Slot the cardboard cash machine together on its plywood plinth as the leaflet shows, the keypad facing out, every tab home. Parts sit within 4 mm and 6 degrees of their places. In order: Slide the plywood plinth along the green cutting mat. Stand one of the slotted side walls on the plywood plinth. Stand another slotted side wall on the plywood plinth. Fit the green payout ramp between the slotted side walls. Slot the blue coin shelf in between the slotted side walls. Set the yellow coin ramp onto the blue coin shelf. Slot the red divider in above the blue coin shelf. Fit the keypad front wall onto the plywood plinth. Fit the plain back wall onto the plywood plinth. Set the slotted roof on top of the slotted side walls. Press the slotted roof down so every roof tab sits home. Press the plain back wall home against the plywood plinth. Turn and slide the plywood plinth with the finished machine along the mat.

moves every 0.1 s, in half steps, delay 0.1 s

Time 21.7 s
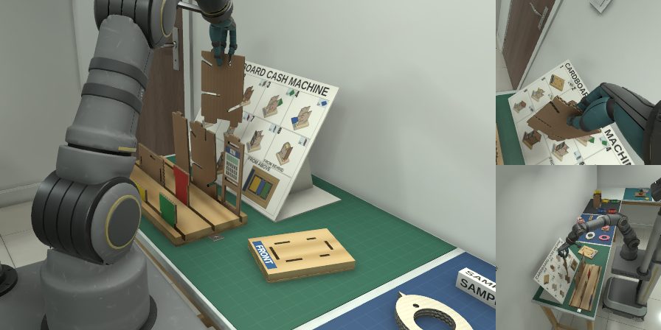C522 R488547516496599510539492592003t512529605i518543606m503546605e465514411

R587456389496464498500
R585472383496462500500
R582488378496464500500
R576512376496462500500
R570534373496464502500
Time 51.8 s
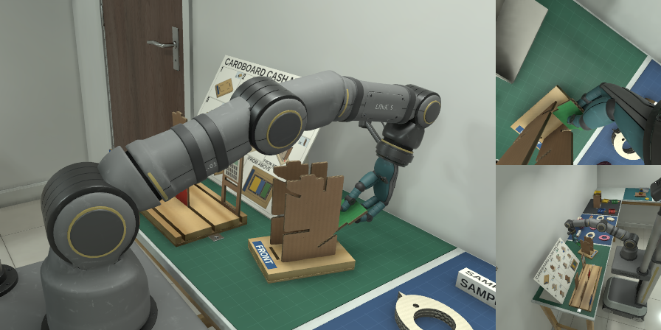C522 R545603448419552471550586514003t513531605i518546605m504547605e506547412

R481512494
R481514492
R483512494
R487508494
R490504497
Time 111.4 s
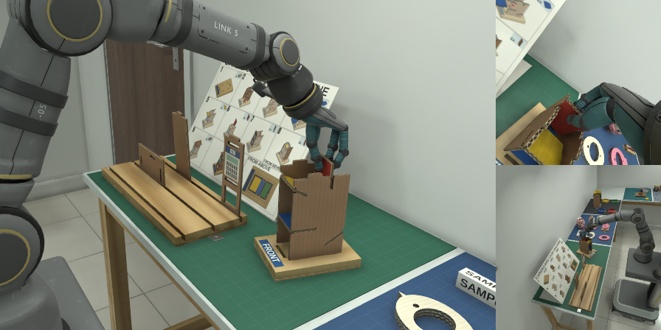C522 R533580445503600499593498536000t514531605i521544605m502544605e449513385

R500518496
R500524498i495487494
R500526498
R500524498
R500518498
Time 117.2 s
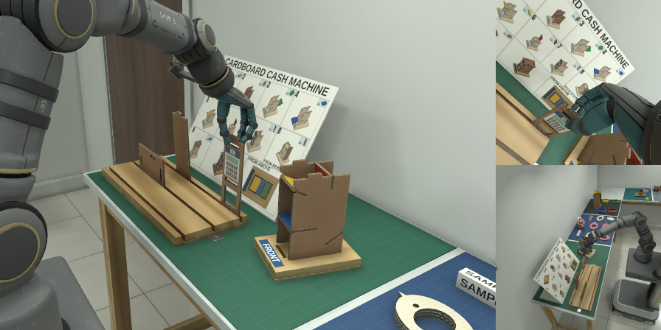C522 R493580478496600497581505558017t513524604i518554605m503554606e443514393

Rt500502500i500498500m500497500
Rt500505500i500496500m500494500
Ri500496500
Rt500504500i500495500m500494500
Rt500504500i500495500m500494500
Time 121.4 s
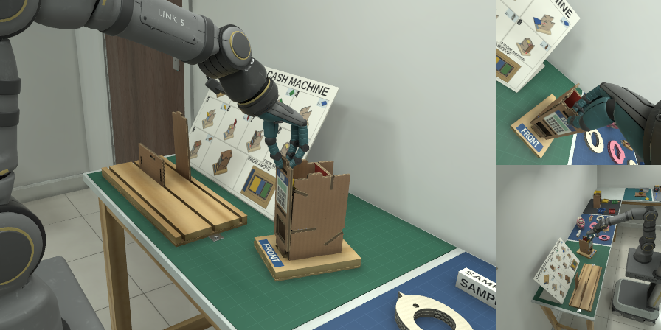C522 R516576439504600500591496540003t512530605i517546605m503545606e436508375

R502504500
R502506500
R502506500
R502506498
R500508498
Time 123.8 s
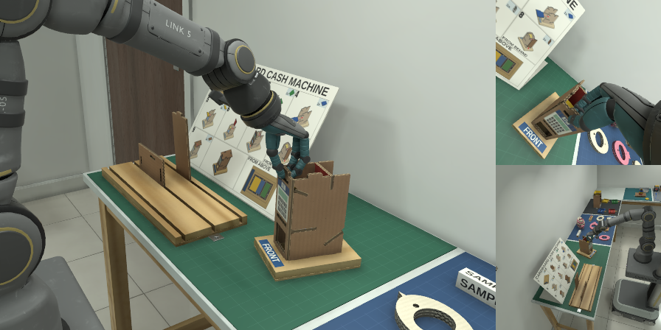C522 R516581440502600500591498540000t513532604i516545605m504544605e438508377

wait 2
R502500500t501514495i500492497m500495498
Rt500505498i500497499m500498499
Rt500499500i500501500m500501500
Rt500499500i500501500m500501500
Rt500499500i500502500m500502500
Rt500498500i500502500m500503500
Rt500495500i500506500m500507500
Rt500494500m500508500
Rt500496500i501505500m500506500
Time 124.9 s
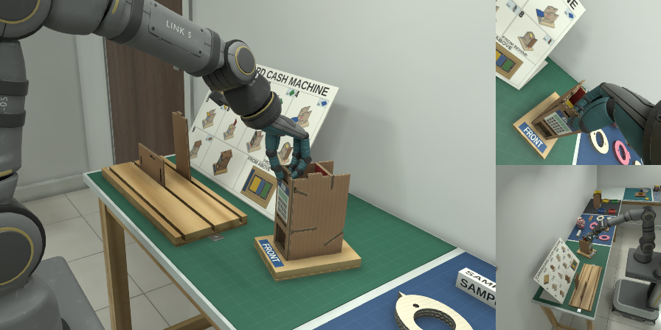C522 R516581440502600500591498540010t512527604i516550605m504550605e438508377

hold
R500496498
R500480498
R500460502
R490438515500498500500
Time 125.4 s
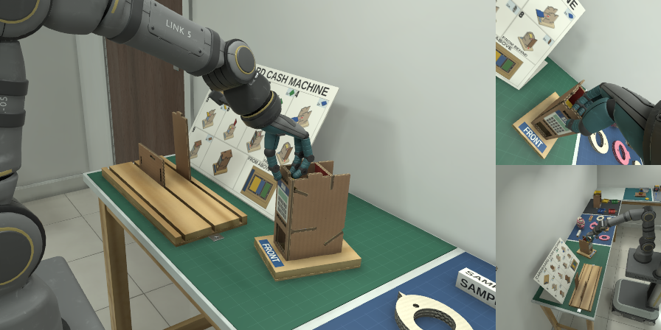C522 R516580440502600500591498540017t512524604i517554605m504554605e437508376

R476428536500496500500
R450442569502494500500
R428464601502492500500
R412486623502490500500
R407498633500490500500
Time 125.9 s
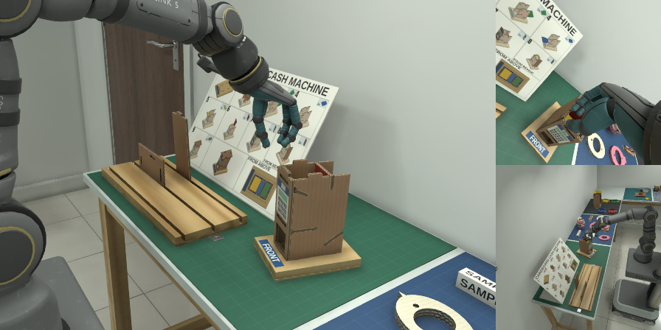C522 R508569452503600500590498544017t512524604i517554605m504554605e436508378

R405502634500490500500
R405504632502490498500
R405504632502490498500
R405506632502490498500
R405506632502490500500
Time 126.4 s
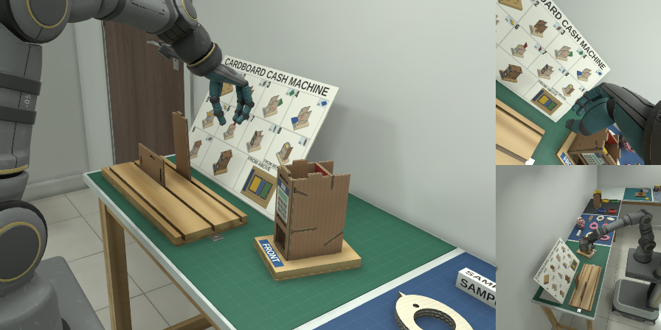C522 R487569480503600501587497550017t512524604i517554605m504554605e439512392

R407506631502490500500
R412504623502490500500
R419504614502490500500
R431504595502492500500
R445506578502494500500
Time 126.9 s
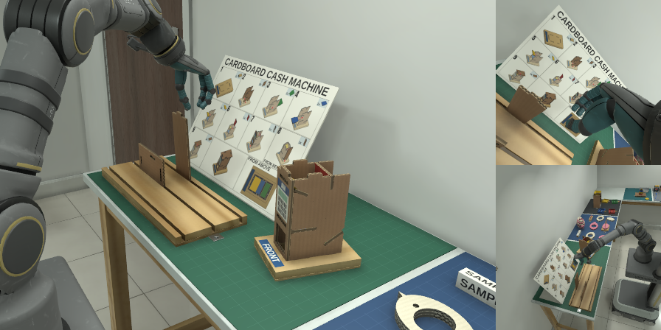C522 R468570506503600501583497556017t512524604i517554605m504554605e438525412

R462512554
R476518536
R488516519502498500500
hold
hold
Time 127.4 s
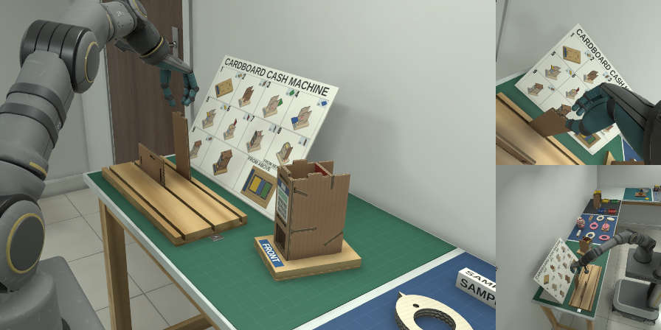C522 R461573516503600502582496558017t512524604i517554605m504554605e436533419

hold
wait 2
R502506498
R502514498
R504524498
R504530498
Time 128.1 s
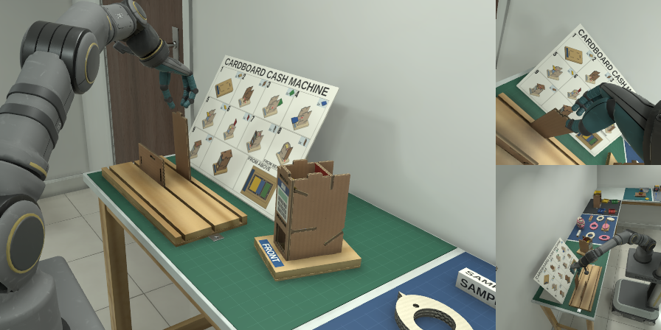C522 R461575516503600502581496558017t512524604i517554605m504554605e436532419

R504534498
R502536498
R502528498
R502520500t500503500i500499500m500497500
Rt500505500i500496500m500495500
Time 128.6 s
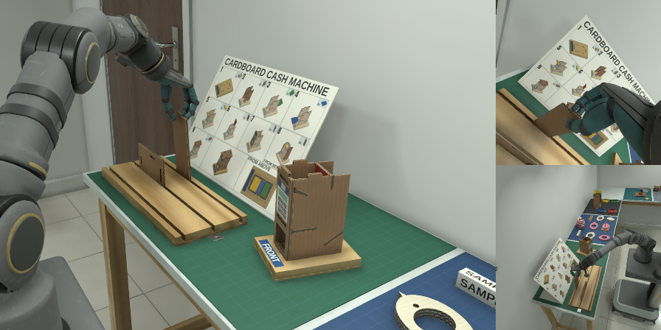C522 R461582516503600502581496558017t512524604i517554605m504554605e436532419

Rm500495500
Rt500505500i500496500m500495500
Rt500504500i500496500m500495500
Rt500504500i500496500m500495500
Rt500504500i500496500m500494500
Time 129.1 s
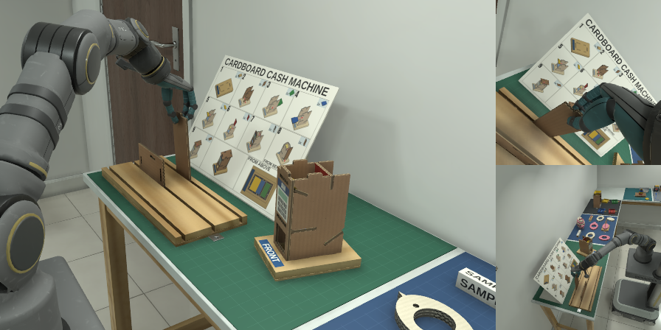C522 R461583517503600502581496558005t512530605i517548605m504547606e436533419

Rt500499500i500496500m500500499
Ri500495500m500500499
Rt501504499i500499500m500497499
Rt501507498i500500499m500496499
hold
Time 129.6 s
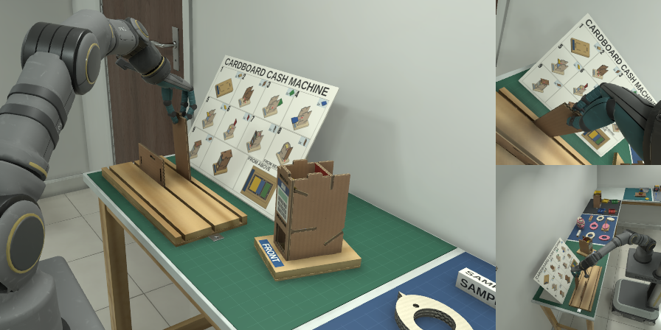C522 R461582517503600502581496558003t513530605i518545606m503545606e436533419

R502496498t500505499
R502484498
R505466494i500499500
R517450478
R533444457
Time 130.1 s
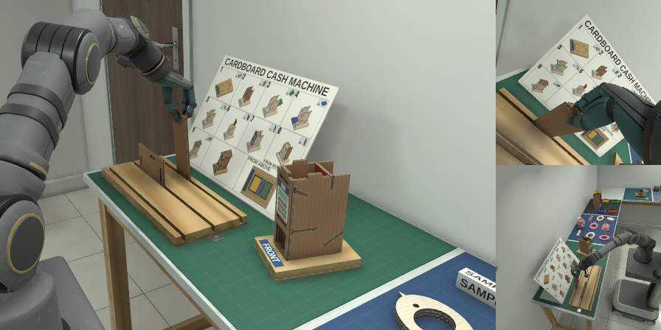C522 R461580516503600502581496558003t513531605i518546605m503545606e436532418

R557450426500498502500
R577460406500496504500
R596466394499496506500
R610468396499496506500
R621468405499498506500
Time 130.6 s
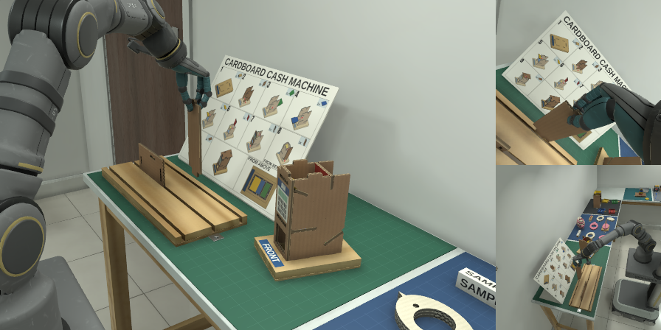C522 R475570500501600503580498560002t513531605i518547606m503545606e441518402

R628466416499498506500
R635464424
R638462433498502504500
R642464437498504504500
R642468439498506502500
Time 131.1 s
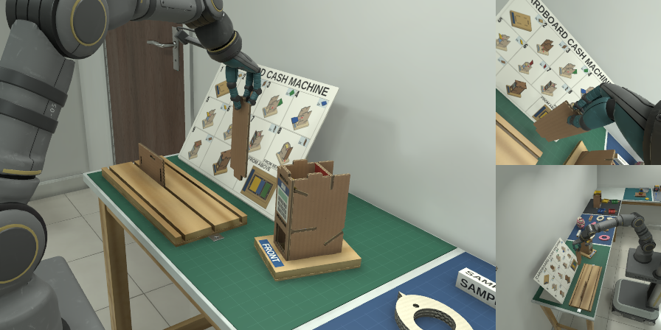C522 R502563484497600502580501560002t513531605i518547606m503545606e449516395

R642476437500508502500
R640484431500510500500
R635502424500514498500
R628518420500518496500
R612540414499522494500
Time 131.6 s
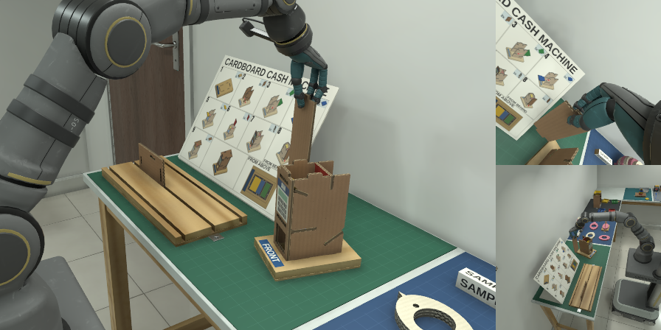C522 R532560470497600502584502555002t513531605i518547606m503545606e461522395

R596556412499526494500e529506475
R570566415499528492500
R543566424501528492500
R507556440501524492500
R480542460501520494500
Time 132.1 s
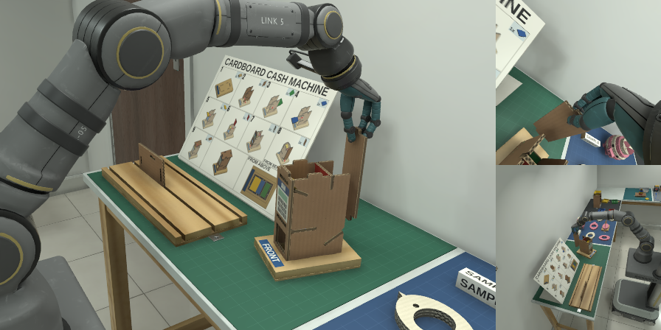C522 R549572453502600501593498538002t513531605i518547606m503545606e463521390

R466530476
R465520486500508498500
R477512491
hold
hold
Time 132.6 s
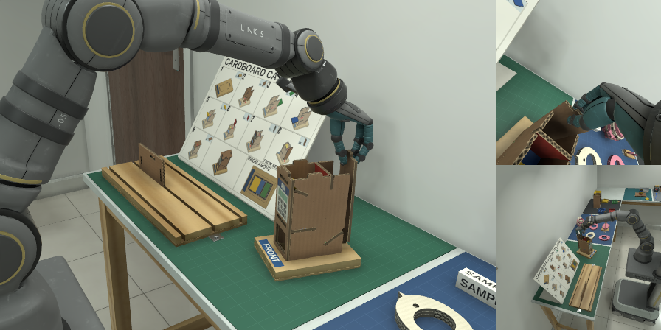C522 R543577448504600502595495530002t513531605i518547606m503545606e457517388

R500500500
hold
hold
hold
R500500500500492502500
R498500500502484504500
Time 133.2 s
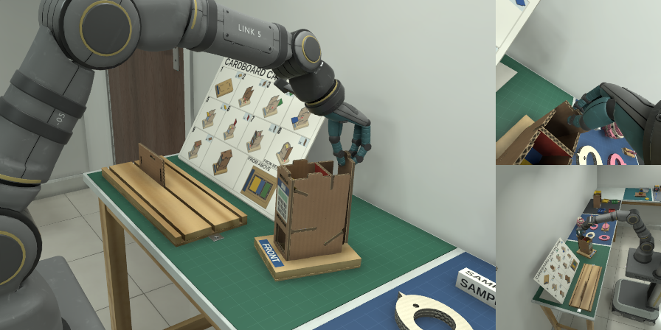C522 R543578448504600502595495530002t513531605i518547606m503545606e457517388

R498500498504478504500
R498500498504476504500t499504499i500497499
hold
R498502498
R498504498
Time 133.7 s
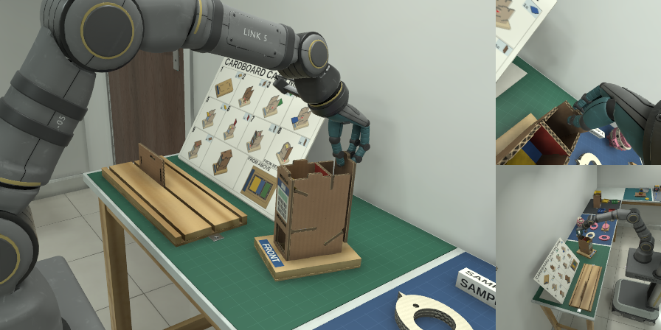C522 R542578448501600503590497543002t512531605i518546605m503545606e459517385

hold
R500504500
R502504500
R502506500
R500506498
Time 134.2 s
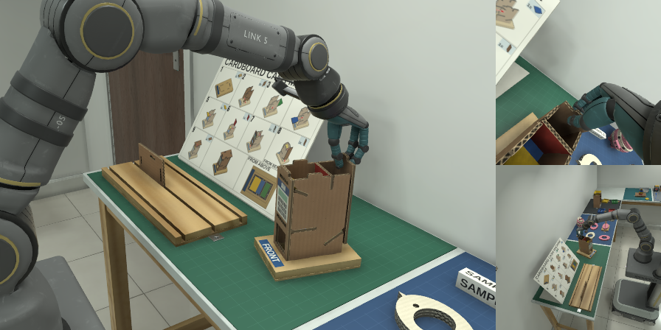C522 R542579448501600503590497543002t512531605i518546605m503545606e459517385

R500506498
R500508498
hold
hold
hold
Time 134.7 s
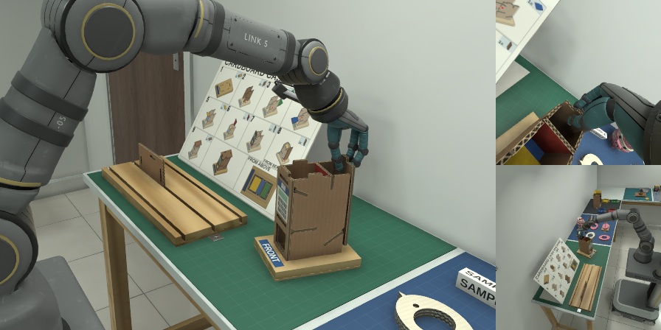C522 R542580448501600503590497543002t512530605i518546605m503545606e459517385

hold
R500496500
R500492500
R502488500
R502486498
R502486498
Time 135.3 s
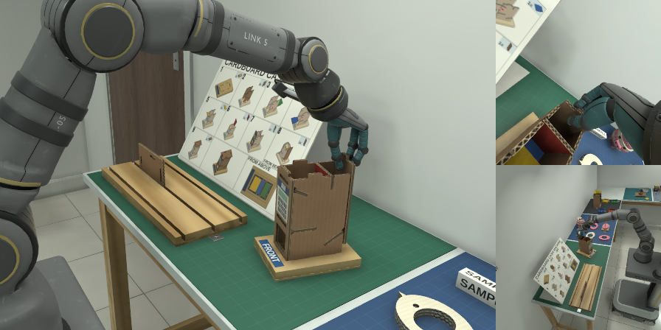C522 R542579448501600503590498543002t512530605i518546605m503545606e459517385

R502488498
R500490500
hold
R500498500
hold
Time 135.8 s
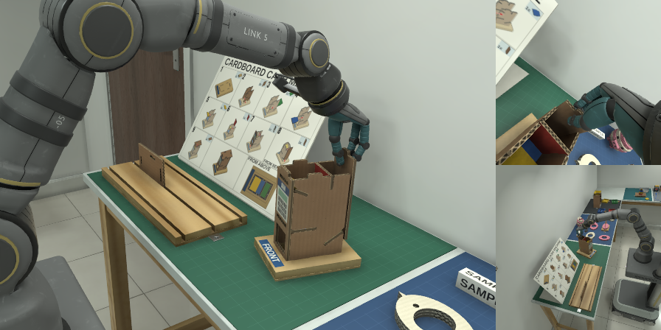C522 R542577448501600503590497543002t512530605i518546605m503545606e458516385

hold
R502506500500502502500
R504512500t501504499i500498499
R504512500498504502500
R502508500
R498504498
R498504498500500500500
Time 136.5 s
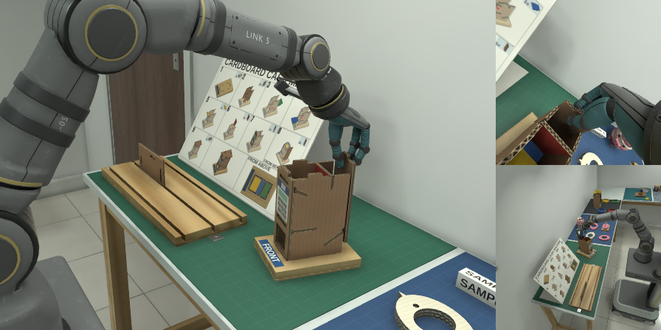C522 R542579448500600502591499542002t513530605i518546605m503544606e459517386

hold
R500504500
R502504500
R502506500
R502508498
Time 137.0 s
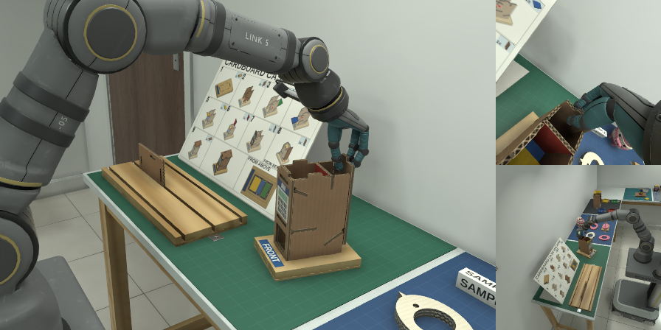C522 R542580448500600502591499542002t513530605i518546605m503544606e459517386

R500508498
hold
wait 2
Rt500507498
Rt501512496i499494498m500495498
R500504498t502519493i499490496m500493497
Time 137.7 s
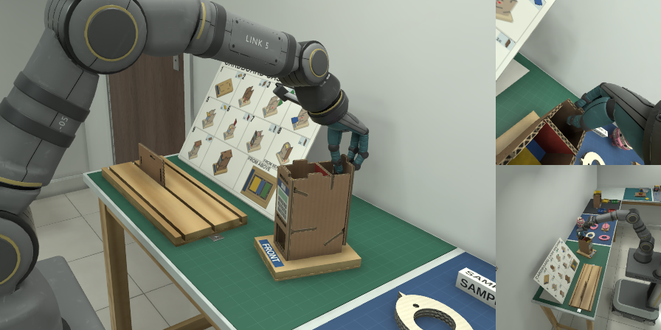C522 R542581448500600502591499542002t513531605i518546605m503544606e459517386

R498508498t502520491i499488495m501492496
R498510498500502500500t501520492
R498514498
R500516498
R500520500500500502500
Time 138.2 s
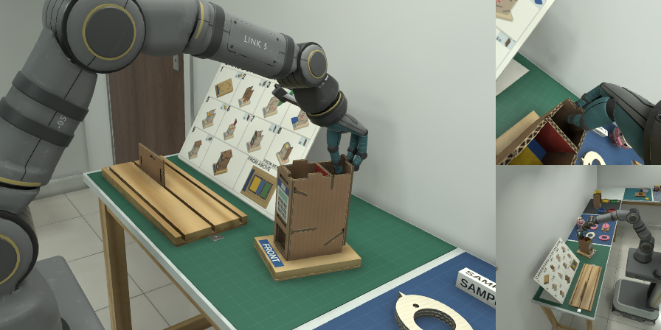C522 R542583447501600502591498541000t513532605i518545605m504544605e459517386

R502512500
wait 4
R500500498t500515494i499492496m500494497
Rt500505498i500497499m500498499
Rt500499500i500501500m500501500
Rt500499500i500501500m500501500
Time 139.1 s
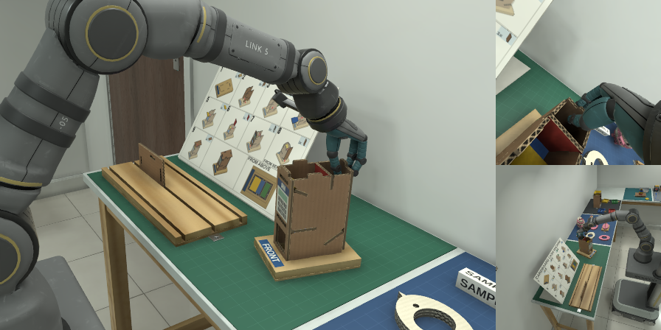C522 R542584447500600503591499541001t513531605i518546605m505544606e459517386

R500500500t500498500i500502500m500502500
Rt500498500i500502500m500502500
Rt500495500i500506500m500507500
Rt500495500i500507500m500508500
Ri500505501m499507500
Rt499498500
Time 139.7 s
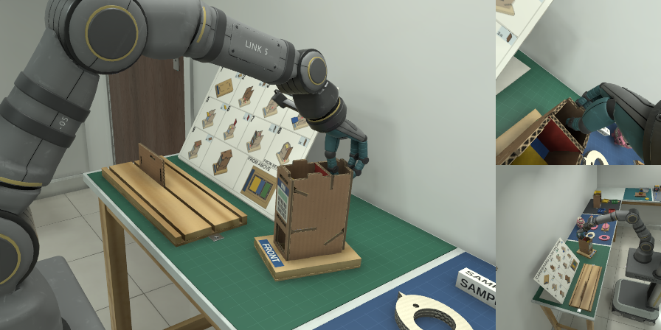C522 R542584447500600503591499541016t513525605i518553605m504553606e459517386

Ri500501500
hold
R500496498
R500480498
R498458500
R487432509
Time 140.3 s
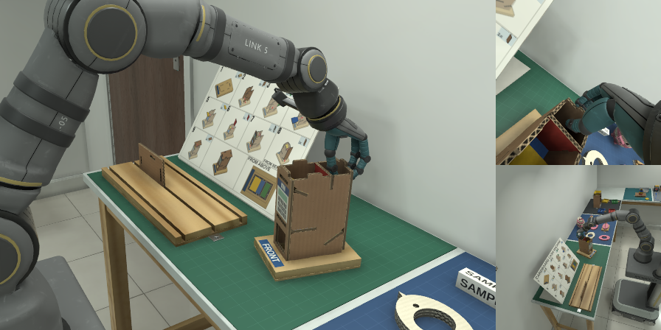C522 R541582447500600503591499541018t513524605i518554605m504555606e459517386

R470420521500498500500
R434438547500496500500
R402468572500494500500
R377502589498492500500
R369522596498492500500
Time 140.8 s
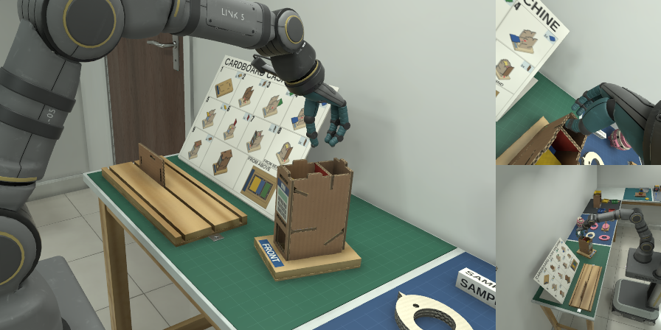C522 R527571458500600503590499544018t513524605i518554605m504555606e451514386

R367530596498492500500
R367534596500492502500
R367532594500492502500
R367534594500492502500
R369532594500492500500
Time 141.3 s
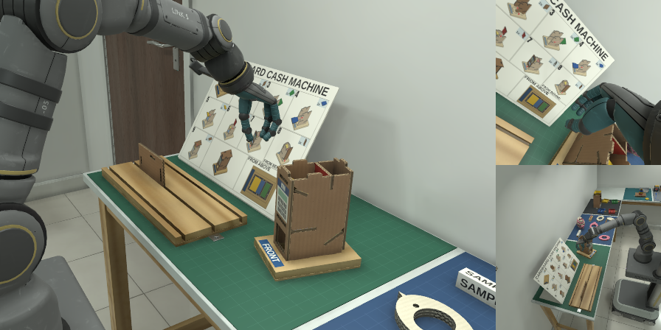C522 R499578478500600502587499549018t513524605i518554605m504555606e444514393

R369532594500492500500
R369532594500492500500
R367532594498492500500
R367532596498492500500
R369532594500492500500
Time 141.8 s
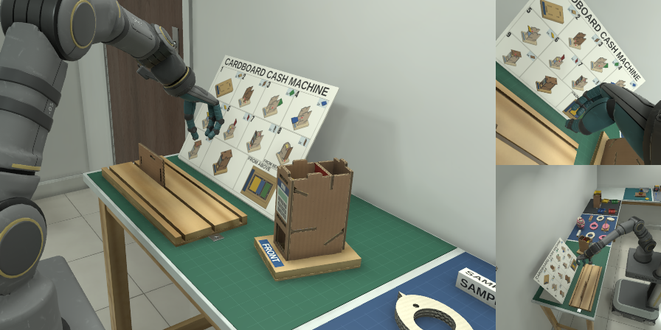C522 R470585498500600500584500554018t513524605i518554605m504555606e440520405

R375532589500494500500
R386530582500494500500
R402526570500494500500
R419524557
R441526542502496500500
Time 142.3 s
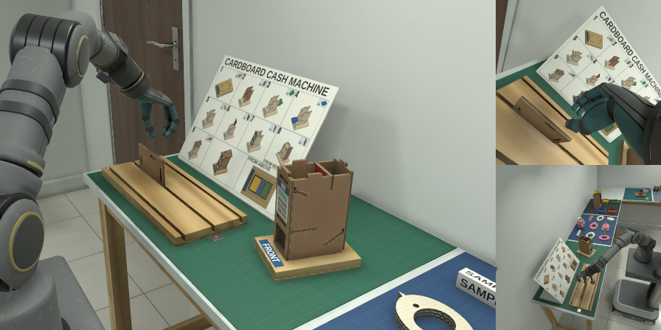C522 R447591515501600500582500557018t513524605i518554605m504555606e432532420

R463528528
R482520514
R493510505
hold
hold
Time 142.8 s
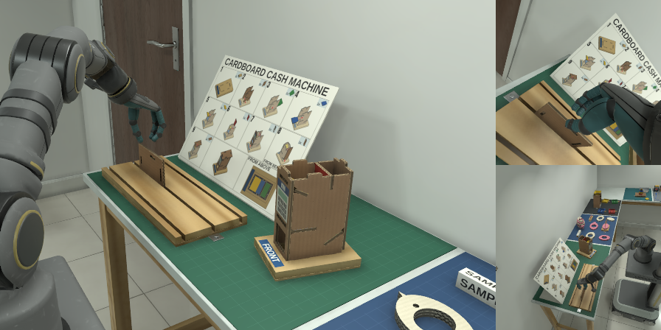C522 R441595519501600500581499558018t513524605i518554605m504555606e430537423

R502498498
hold
hold
R502498498
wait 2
R502504498
R502512498
R502524498
R502530498
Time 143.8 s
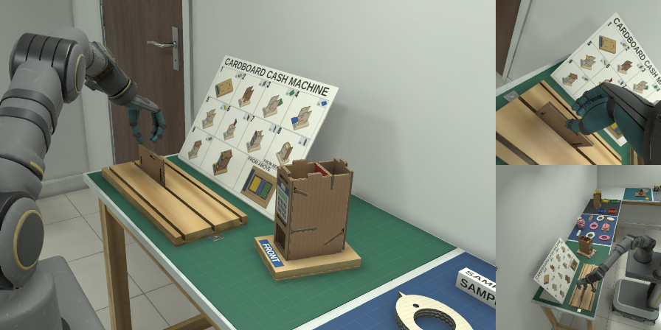C522 R442597518501600500581499558018t513524605i518554605m504555606e430537423

R502534498
R502532498
R502526498
R502518498t500505499i500498500m500496499
R502510498t500507499i500496500m500494499
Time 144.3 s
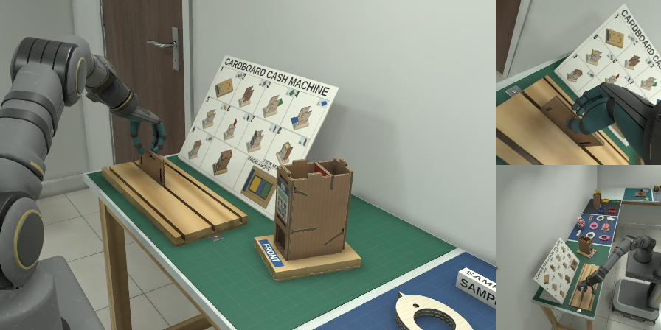C522 R442603518501600500581499558017t513525605i518554605m504554606e429539424

Rt500506500i500496500m500494500
Rt500504500i500495500m500495500
Rt500504500i500495500m500495500
Rt500505500i500495500m500495500
Rt500501500i500495500m500499500
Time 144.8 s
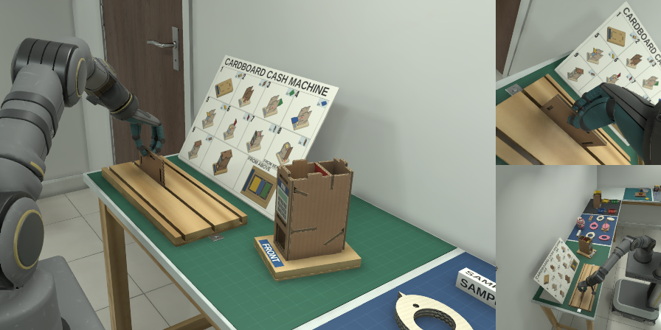C522 R442604518501600500581499558003t513531605i518547605m504547606e429539424

Rt500499500i500495500
Rt500505498i499498499m500498499
Rt501510497i499496498m500496499
Rt501512496m500496498
hold
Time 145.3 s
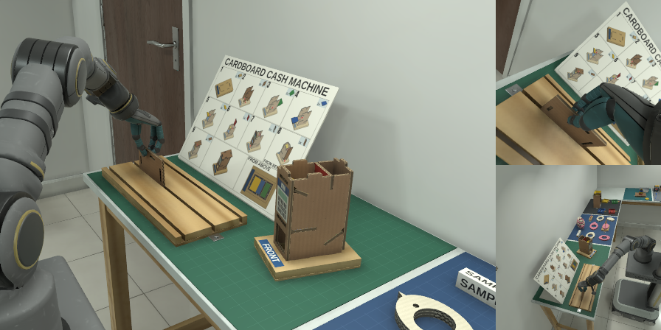C522 R442604518501600500581499558002t512532605i518546605m503546606e429539424

R500496500t501509497i500495498
R502482498
R505466494500502502500
R520452480503508510500e524470481
R538446464506518521500
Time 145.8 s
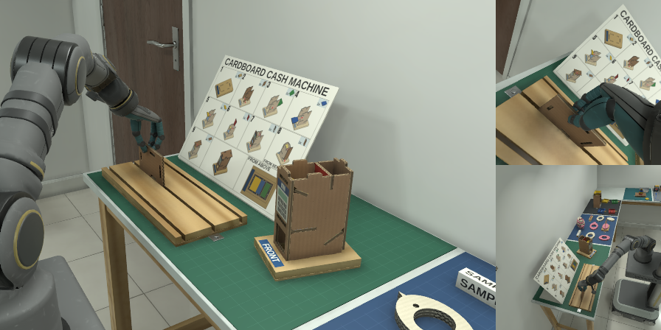C522 R442600518499600501582500557001t513532604i518546605m503546605e430537423

R562446445508528533500
R578448428512536540500
R592452416511540544500
R597456408513542544500
R599458406513542546500
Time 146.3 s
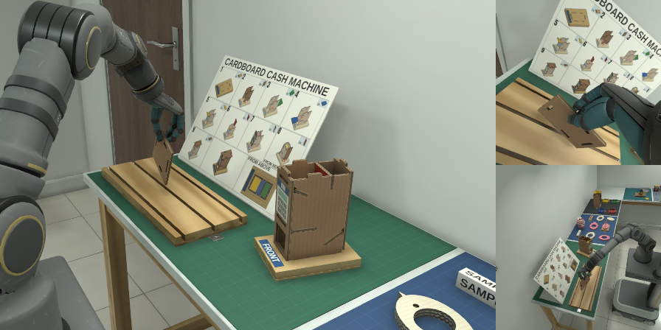C522 R457589504474596512591520537001t513532604i518546605m503546605e441523409

R599462406513542546500
R599462406513542546500
R597462406513542546500
R597462406515542546500
R597464406515542546500
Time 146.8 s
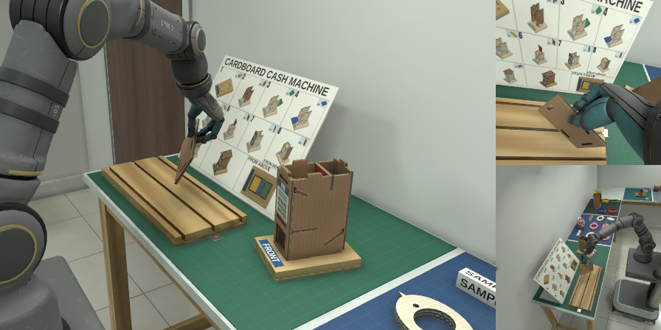C522 R477581485451581533587548512001t513532604i518546605m503546605e448515393

R597466408515542546500
R597466408515542546500
R597466408515542546500
R597466408517542546500
R597466408517542546500
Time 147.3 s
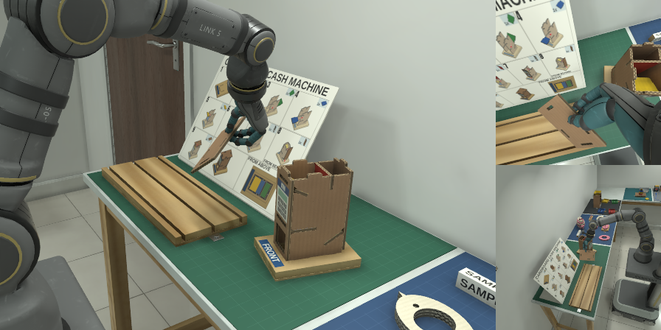C522 R497573467442557558567574495001t513532604i518546605m503546605e452513383

R595468408517542546500
R595470410517542546500
R595472410517542546500
R596478412517542546500
R596484414517540546500
